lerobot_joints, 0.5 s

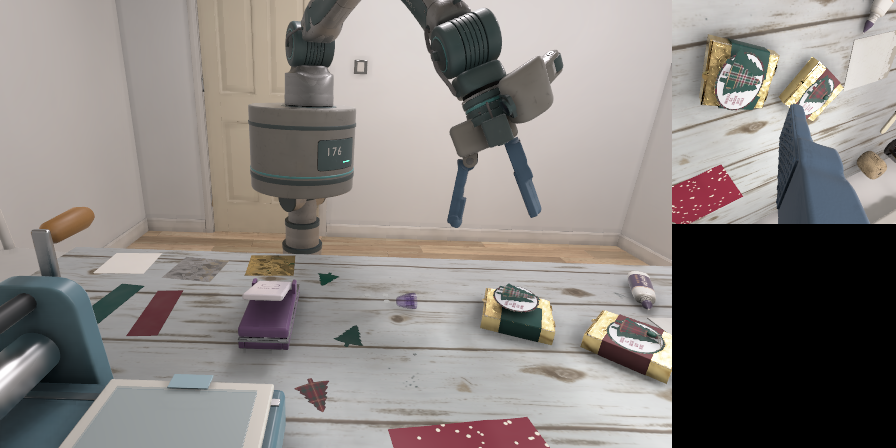R joints 23 65 59 28 34 22, 813 -263 163, 48 8 -87, 79 38 47, 90. Torso joints 262. Camera 996 -831 322, -66 67 -34, 70 71 3
{"j1.pos": 23.1, "j2.pos": 65.3, "j3.pos": 59.0, "j4.pos": 28.2, "j5.pos": 33.6, "j6.pos": 22.4, "grip.pos": 100, "t1.pos": 262.1}

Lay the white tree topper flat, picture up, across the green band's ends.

{"done": true}
